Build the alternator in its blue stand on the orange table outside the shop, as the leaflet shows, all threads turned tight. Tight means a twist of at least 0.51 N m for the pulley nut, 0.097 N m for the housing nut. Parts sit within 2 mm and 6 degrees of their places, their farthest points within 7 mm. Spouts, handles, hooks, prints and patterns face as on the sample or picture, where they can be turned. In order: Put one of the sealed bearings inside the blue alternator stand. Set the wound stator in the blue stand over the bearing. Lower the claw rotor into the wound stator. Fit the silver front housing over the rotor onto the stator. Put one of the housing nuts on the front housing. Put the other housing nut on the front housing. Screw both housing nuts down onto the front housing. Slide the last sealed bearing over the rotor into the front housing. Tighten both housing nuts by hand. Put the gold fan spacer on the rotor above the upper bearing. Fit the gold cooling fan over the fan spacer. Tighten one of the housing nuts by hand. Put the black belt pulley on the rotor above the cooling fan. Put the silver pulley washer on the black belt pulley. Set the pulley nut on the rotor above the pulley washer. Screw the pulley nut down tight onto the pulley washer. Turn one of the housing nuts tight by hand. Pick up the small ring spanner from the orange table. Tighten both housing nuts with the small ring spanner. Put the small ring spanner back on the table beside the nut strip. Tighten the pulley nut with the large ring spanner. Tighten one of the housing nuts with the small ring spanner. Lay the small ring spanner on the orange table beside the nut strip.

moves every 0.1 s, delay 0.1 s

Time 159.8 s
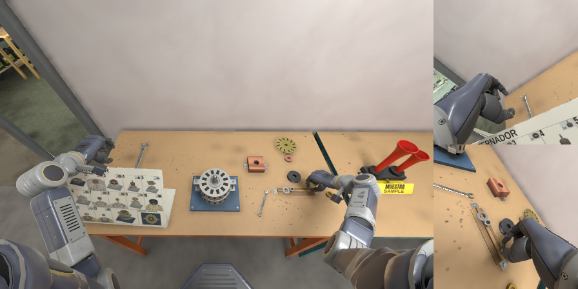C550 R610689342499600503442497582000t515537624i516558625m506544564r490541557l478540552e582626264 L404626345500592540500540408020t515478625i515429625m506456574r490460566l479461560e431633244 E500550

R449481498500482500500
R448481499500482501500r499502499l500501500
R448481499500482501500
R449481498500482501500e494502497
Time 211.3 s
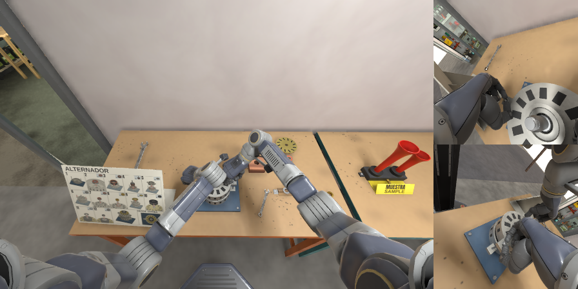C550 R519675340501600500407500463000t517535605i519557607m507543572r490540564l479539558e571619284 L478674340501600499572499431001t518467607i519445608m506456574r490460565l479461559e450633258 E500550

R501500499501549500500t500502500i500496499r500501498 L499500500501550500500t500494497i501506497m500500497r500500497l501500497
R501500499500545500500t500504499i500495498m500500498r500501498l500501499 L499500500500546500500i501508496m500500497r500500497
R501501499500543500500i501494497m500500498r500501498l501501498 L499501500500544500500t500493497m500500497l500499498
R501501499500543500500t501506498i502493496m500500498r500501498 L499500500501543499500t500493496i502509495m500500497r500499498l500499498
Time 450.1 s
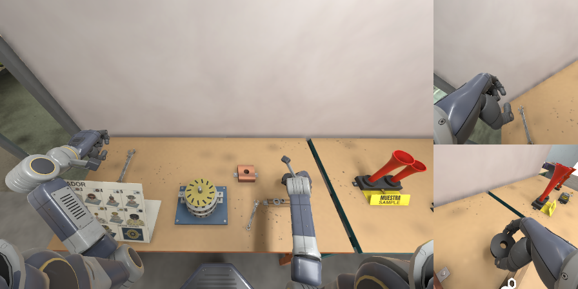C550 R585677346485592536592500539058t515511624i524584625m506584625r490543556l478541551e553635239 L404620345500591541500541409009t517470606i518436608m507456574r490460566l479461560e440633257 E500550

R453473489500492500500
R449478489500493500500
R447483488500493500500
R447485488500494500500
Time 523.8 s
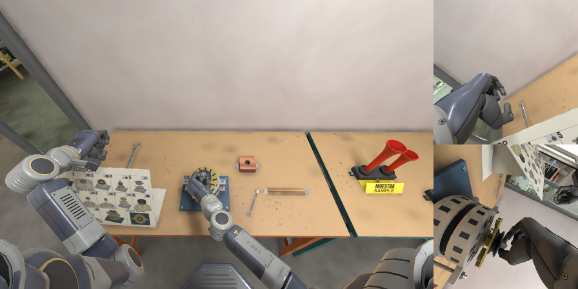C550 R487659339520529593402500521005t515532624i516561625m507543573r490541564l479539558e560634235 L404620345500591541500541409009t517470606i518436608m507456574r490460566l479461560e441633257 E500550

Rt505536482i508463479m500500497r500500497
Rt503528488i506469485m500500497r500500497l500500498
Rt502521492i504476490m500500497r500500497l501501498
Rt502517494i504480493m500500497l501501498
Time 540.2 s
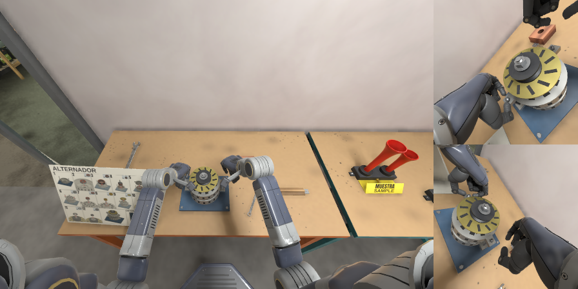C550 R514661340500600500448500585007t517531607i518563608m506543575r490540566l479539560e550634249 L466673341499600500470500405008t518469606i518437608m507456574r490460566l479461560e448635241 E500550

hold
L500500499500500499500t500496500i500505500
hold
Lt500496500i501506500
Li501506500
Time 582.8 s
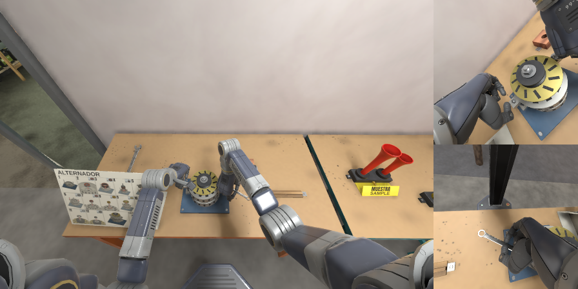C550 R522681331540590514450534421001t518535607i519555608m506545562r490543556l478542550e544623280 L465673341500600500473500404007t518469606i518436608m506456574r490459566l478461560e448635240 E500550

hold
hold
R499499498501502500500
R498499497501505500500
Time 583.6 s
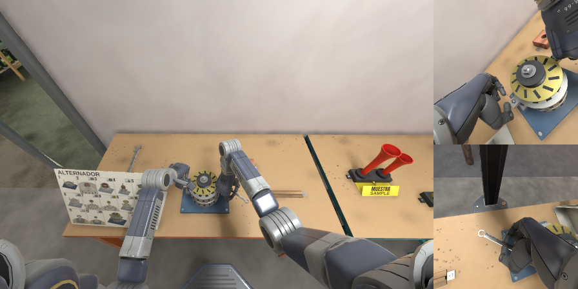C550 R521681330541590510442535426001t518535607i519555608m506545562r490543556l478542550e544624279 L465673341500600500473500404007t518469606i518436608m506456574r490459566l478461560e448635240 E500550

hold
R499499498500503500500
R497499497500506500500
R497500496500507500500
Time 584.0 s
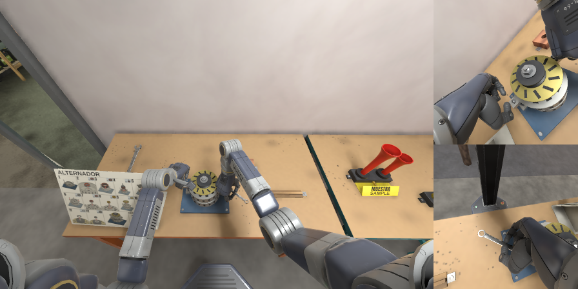C550 R520681330542591508439535428001t518535607i519555608m506545562r490543556l478542550e544624279 L465673341500600500473500404007t518469606i518436608m506456574r490459566l478461560e448635240 E500550

R497500497500506500500
hold
R499499498500501500500
hold
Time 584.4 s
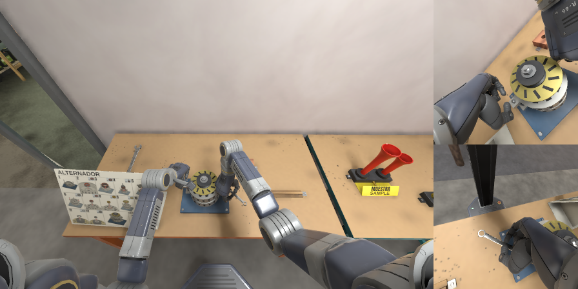C550 R519681329542591505435535433001t518535607i519555608m506545562r490543556l478542550e543624278 L465673341500600500473500404007t518469606i518436608m506456574r490459566l478461560e448635240 E500550

hold
R499499499500503500500
R498499498500505500500
R497499497500506500500
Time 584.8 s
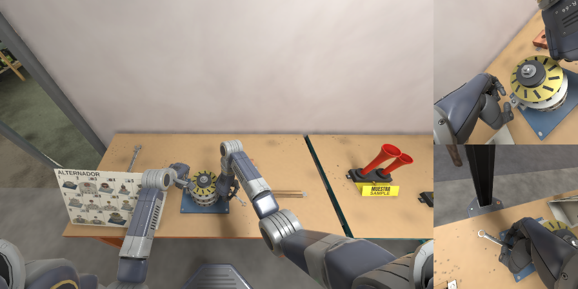C550 R519681328542591504432534435001t518535607i519555608m506545562r490543556l478542550e543625278 L465673341500600500473500404007t518469606i518436608m506456574r490459566l478461560e448635240 E500550

R497500497500505500500
R498500498500503500500
hold
hold
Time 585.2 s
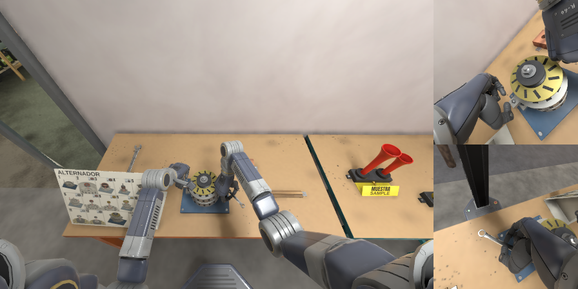C550 R518681328542591501429534439001t518535607i519555608m506545562r490543556l478542550e543625277 L465673341500600500473500404007t518469606i518436608m506456574r490459566l478461560e448635240 E500550

hold
R499499499501503500500
R497499498500506500500
R496499497500507500500
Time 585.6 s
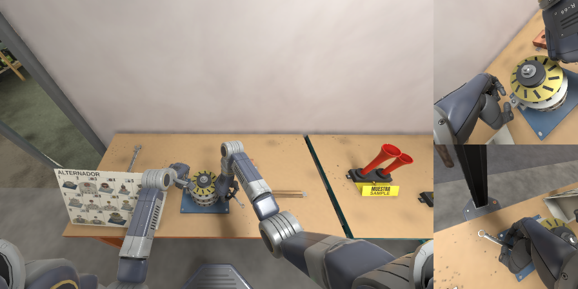C550 R518681327542591501427535441001t518535607i519555608m506545562r490543556l478542550e543625277 L465673341500600500473500404007t518469606i518436608m506456574r490459566l478461560e448635240 E500550

R497499497500506500500
R498499498500504500500
hold
hold
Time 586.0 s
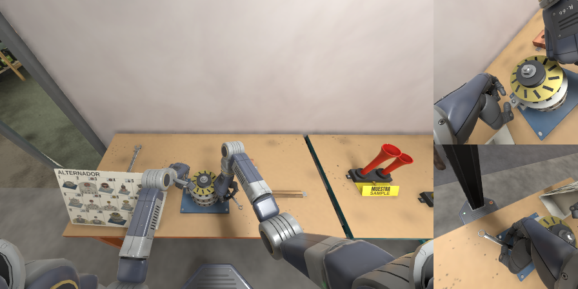C550 R517681327542591497423534447001t518535607i519555608m506545562r490543556l478542550e543626276 L465673341500600500473500404007t518469606i518436608m506456574r490459566l478461560e448635240 E500550

R498500498500503499500
R497500498500506499500
R497499498500507500500
R497499498501506500500
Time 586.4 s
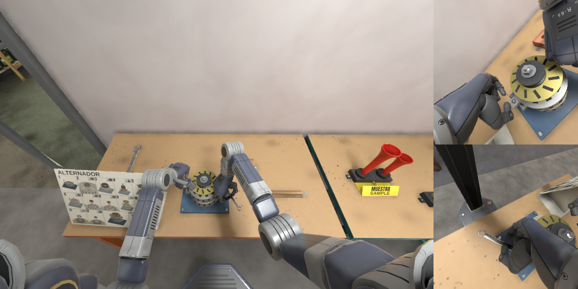C550 R516681326543590494420535451001t518535607i519555608m506545562r490543556l478542550e543626276 L465673341500600500473500404007t518469606i518436608m506456574r490459566l478461560e448635240 E500550

R497499498500504500500
hold
R500499499500500500500
hold
hold
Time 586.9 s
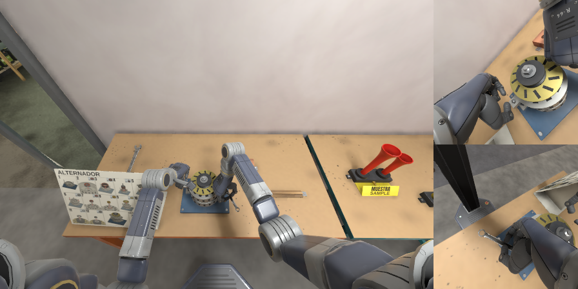C550 R515681325542590493418535455001t518535607i519555608m506545562r490543556l478542550e543626275 L465673341500600500473500404007t518469606i518436608m506456574r490459566l478461560e448635240 E500550

R502499498500499500500
R504499497500498500500
R505499495
R505499494
R505499494500499500500
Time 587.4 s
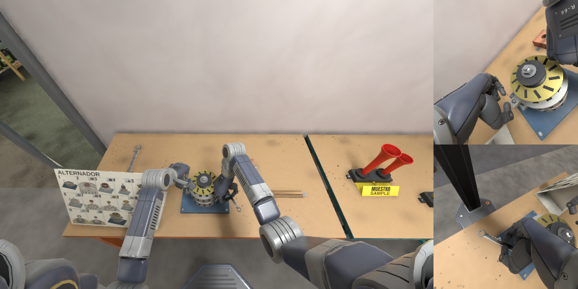C550 R517681325542590493418535454001t518535607i519555608m506545562r490543556l478542550e544627274 L465673341500600500473500404007t518469606i518436608m506456574r490459566l478461560e448635240 E500550

R506499495500497500500
R508499499500491500500
R511499504500485500500
R512499507500481500500
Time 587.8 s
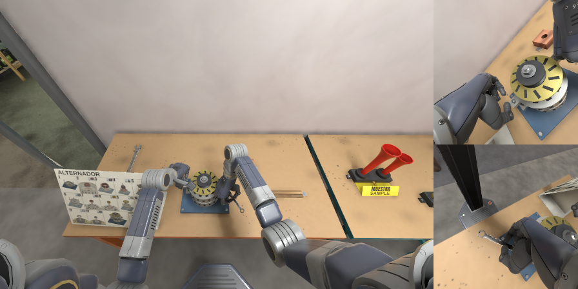C550 R519680324542590496421535449001t518535607i519555608m506545562r490543556l478542550e545628273 L465673341500600500473500404007t518469606i518436608m506456574r490459566l478461560e448635240 E500550

R510499508500480500500
R509499508500481500500e498496508
R509499509500481500500e498496508
R508499509500481500500e500495509
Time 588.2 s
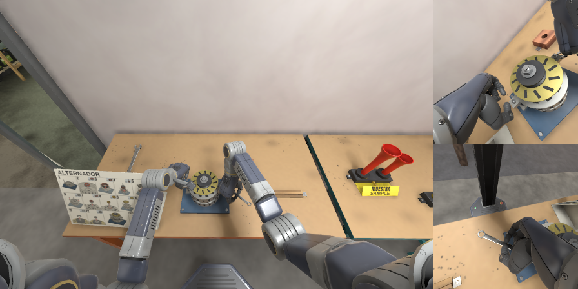C550 R524680328542591508439535429001t517535607i519555608m506545562r490543556l478542550e545626276 L465673341500600500473500404007t518469606i518436608m506456574r490459566l478461560e448635240 E500550

R508499509501483500500
R504499506501489500500
hold
hold
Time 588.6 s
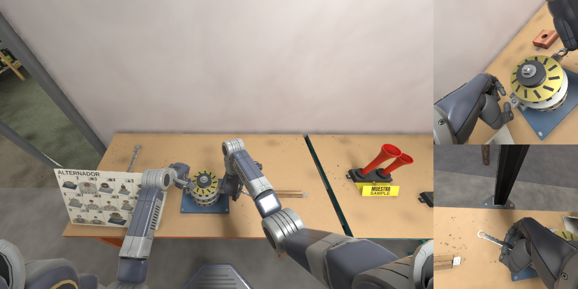C550 R526680332538591518458535416001t517535607i519556608m506545562r490543556l478542550e545624279 L465673341500600500473500404007t518469606i518436608m506456574r490459566l478461560e448635240 E500550

hold
R502498503500496500500t501509494i500494498
R503497507500490500500
R503498511500486500500t502509494
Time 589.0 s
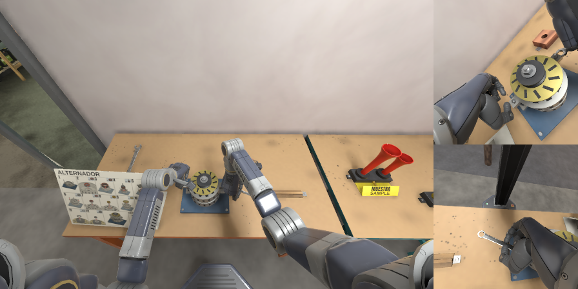C550 R527680333538590519460535415001t517535607i519556609m506545562r490543556l478542550e545624279 L465673341500600500473500404007t518469606i518436608m506456574r490459566l478461560e448635240 E500550

R503499511500485500500
R502500507500490500500t502508495i501493496
hold
hold
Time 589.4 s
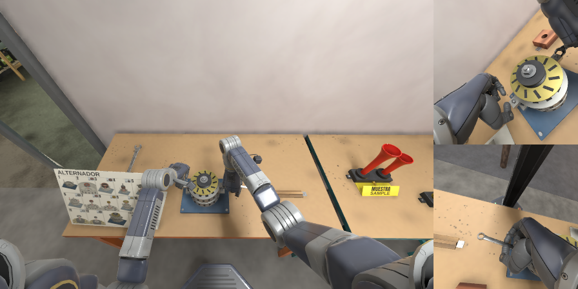C550 R527680338534591526477535409000t517536606i518556610m506545562r490543556l478542550e545622283 L465673340500600500473500404007t518469606i518436608m506456574r490459566l478461560e448635240 E500550

hold
hold
R501499502500495500500
R501500505500490500500t502507497
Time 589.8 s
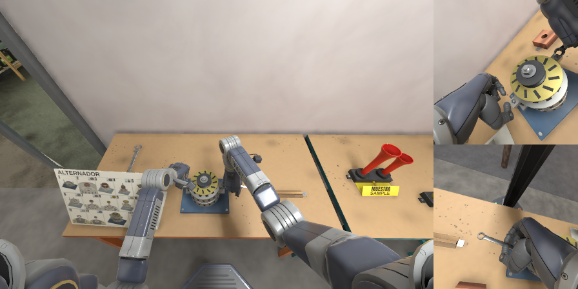C550 R527680338533591526478535409000t517536606i518556610m506545562r490543556l478542550e545622283 L465673341500600500473500404007t518469606i518436608m506456574r490459566l478461560e448635240 E500550

R501500506500489500500t501506497
R501500505500490500500
R501500503i501494496
hold
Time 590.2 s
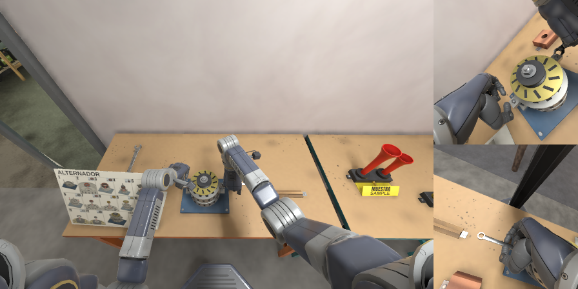C550 R528680341529591531492534406001t517535606i518556610m506545562r490543556l478542550e545621284 L465673340500600500473500404007t518469606i518436608m506456574r490459566l478461560e448635240 E500550

Rt501505497
hold
hold
R500499499495501499500t501505498
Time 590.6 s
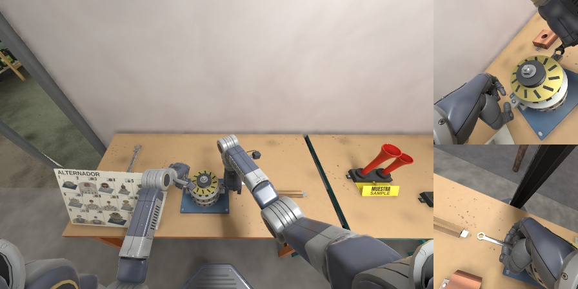C550 R528680341529591531492534406001t517535606i518556609m506545562r490543556l478542550e545621285 L465673340500600500473500404007t518469606i518436608m506456574r490459566l478461560e448635240 E500550

R500498500490502498500
R499497501488502497500
R499498500488503497500
R500498499489503498500
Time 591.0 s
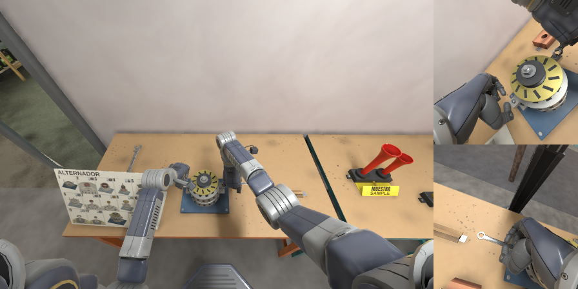C550 R528680341533593517491521403001t517535606i518556609m506545562r490543556l478542550e542615291 L465673341500600500473500404007t518469606i518436608m506456574r490459566l478461560e448635240 E500550

R500498498490502498500
R501498496493502499500
hold
hold
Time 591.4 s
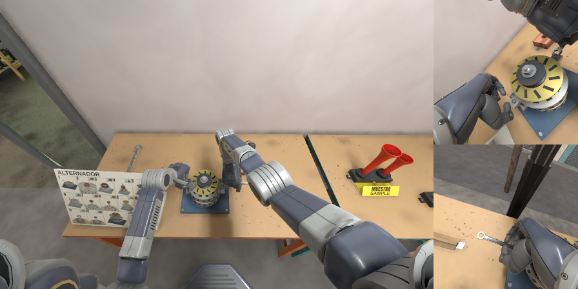C550 R528680340535593504487509401001t517535606i518556609m506545562r490543556l478542550e535601301 L465673340500600500473500404007t518469606i518436608m506456574r490459566l478461560e448635240 E500550

hold
R501499498
hold
R500498498500499500500
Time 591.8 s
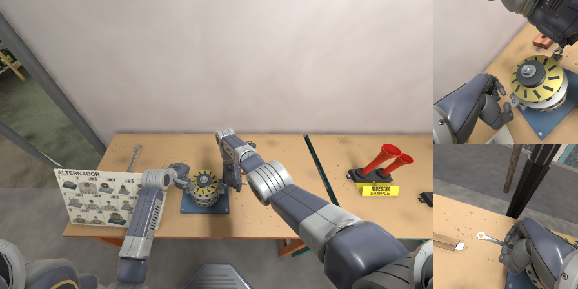C550 R528680340535594504487509401001t517535606i518556609m506545562r490543556l478542550e535601301 L465673340500600500473500404007t518469606i518436608m506456574r490459566l478461560e448635240 E500550

R501499498500498500500
hold
R501500498500498500500
hold
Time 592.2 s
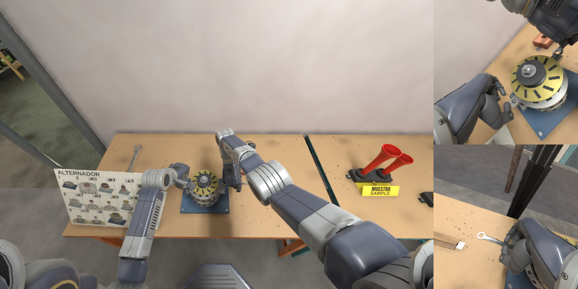C550 R528680340535594505489509401001t517535606i518556609m506545562r490543556l478542550e535601301 L465673340500600500473500404007t518469606i518436608m506456574r490459566l478461560e448635240 E500550

hold
hold
R500499497
hold
R500499497
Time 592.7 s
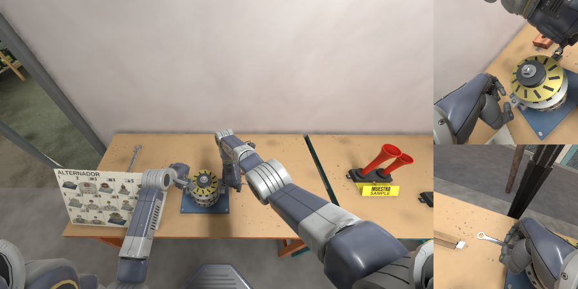C550 R528680340535594505490509401001t517535606i518556609m506545562r490543556l478542550e534600301 L465673340500600500473500404007t518469606i518436608m506456574r490459566l478461560e448635240 E500550

R500499497
hold
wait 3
R501498499503500499500
R500498499506500499500t501505498i501494496
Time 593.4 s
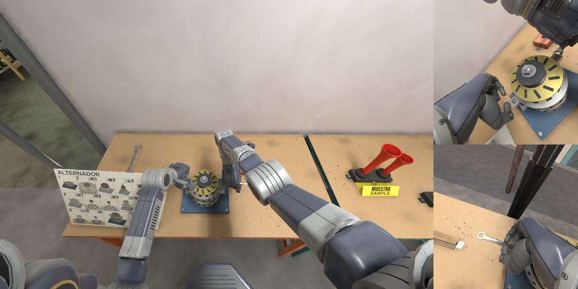C550 R527680340535593505490509401001t517535606i518556609m506545562r490543556l478542550e534601301 L465673340500600500473500404007t518469606i518436608m506456574r490459566l478461560e448635240 E500550

hold
R500499497
hold
R499499498
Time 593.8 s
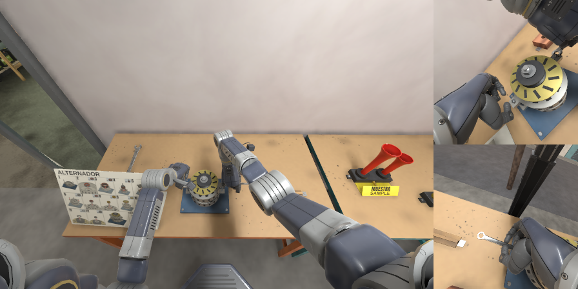C550 R527680340536593510490514401001t517534607i519555608m506545562r490543556l478542550e537607297 L465673340500600500473500404007t518469606i518436608m506456574r490459566l478461560e448635240 E500550

hold
R498499498
hold
R499498498
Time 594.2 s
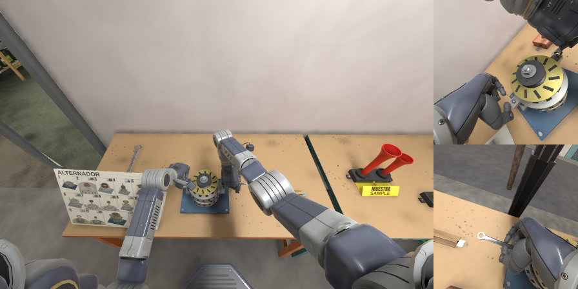C550 R526680340536593510491514401001t517534607i519555608m506545562r490543556l478542550e536607297 L465673340500600500473500404007t518469606i518436608m506456574r490459566l478461560e448635240 E500550

R499498498
hold
hold
hold
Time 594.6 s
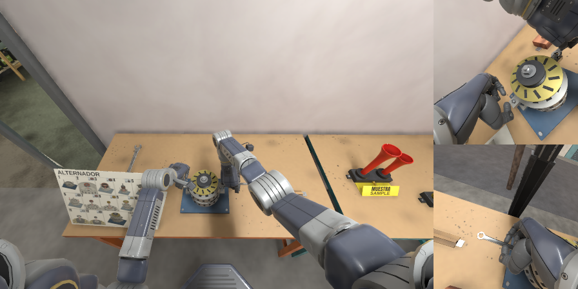C550 R526680340536593510490514401001t517534607i519555608m506545562r490543556l478542550e536607297 L465673340500600500473500404007t518469606i518436608m506456574r490459566l478461560e448635240 E500550

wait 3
R501499498
hold
hold
R500499498
R499499497
R498499497
R497499497
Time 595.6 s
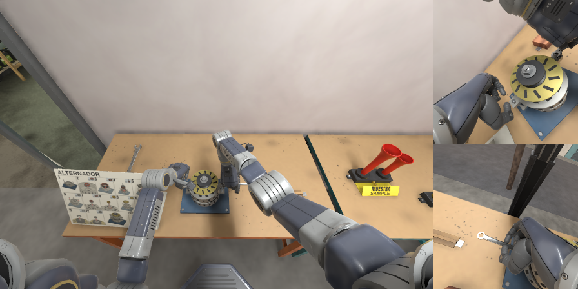C550 R526680340536593510490514401001t517534607i519555608m506545562r490543556l478542550e536607297 L465673340500600500473500404007t518469606i518436608m506456574r490459566l478461560e448635240 E500550

hold
hold
hold
R500499497501503500500
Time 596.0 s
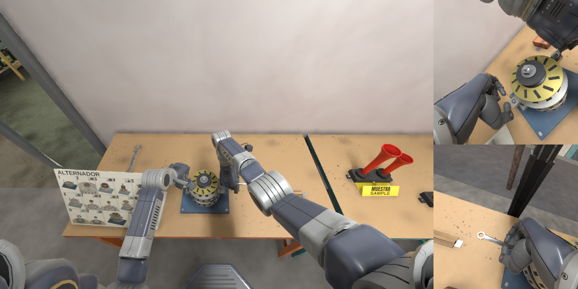C550 R525680339536593510490514401001t517534607i519555608m506545562r490543556l478542550e536607297 L465673340500600500473500404007t518469606i518436608m506456574r490459566l478461560e448635240 E500550

R500499495500506500500
R500499494500507500500
R500498495500507500500
hold
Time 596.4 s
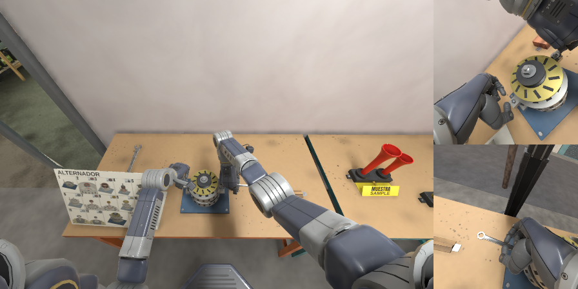C550 R525680338537593507482514403001t517534607i519555608m506545562r490543556l478542550e537608296 L465673340500600500473500404007t518469606i518436608m506456574r490459566l478461560e448635240 E500550

hold
hold
R500499497500503500500
R500499495500506500500
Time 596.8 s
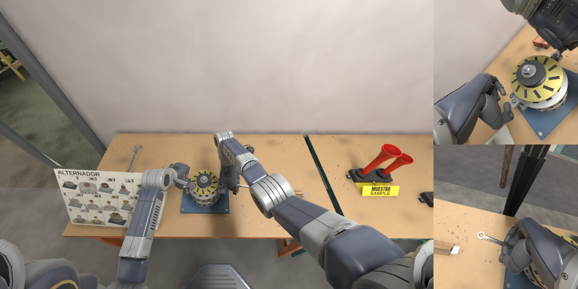C550 R525680338537593506480514403001t517534607i519555608m506545562r490543556l478542550e537609296 L465673340500600500473500404007t518469606i518436608m506456574r490459566l478461560e448635240 E500550

R500499494500507501500
R500499494500507500500
hold
R500499498500501500500
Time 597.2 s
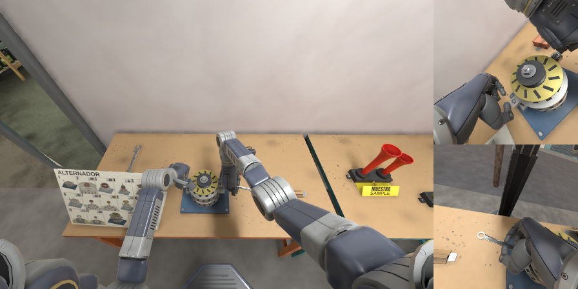C550 R524680336537593502470514406001t517534607i519555608m506545562r490543556l478542550e538610295 L465673340500600500473500404007t518469606i518436608m506456574r490459566l478461560e448635240 E500550

hold
hold
R500499497500503500500
R500499495500506500500
R499499494500507500500
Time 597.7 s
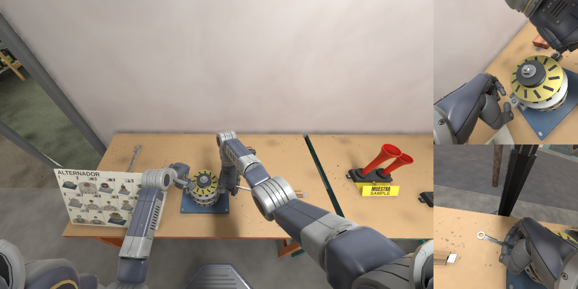C550 R524680336537593501468514406001t517534607i519555608m506545562r490543556l478542550e538611295 L465673340500600500473500404007t518469606i518436608m506456574r490459566l478461560e448635240 E500550

R499499495500506500500
R500500497500504500500
hold
hold
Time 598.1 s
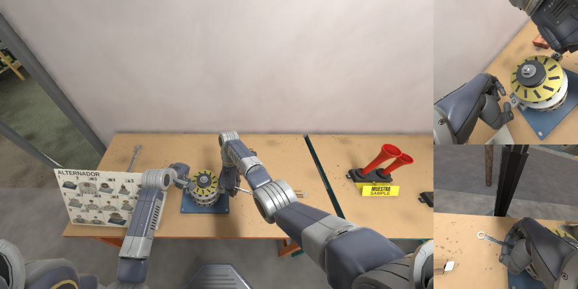C550 R524680334537593498460514409001t517534607i519555608m506545562r490543556l478542550e539612294 L465673340500600500473500404007t518469606i518436608m506456574r490459566l478461560e448635240 E500550

hold
R500499496501503500500
R499499495501507500500
R499499494500508500500
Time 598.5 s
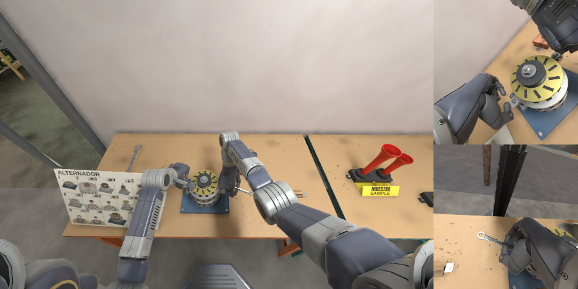C550 R524680333537593498457515411001t517534607i519555608m506545562r490543556l478542550e540613293 L465673340500600500473500404007t518469606i518436608m506456574r490459566l478461560e448635240 E500550

R499499494499508500500
R499499496
hold
hold
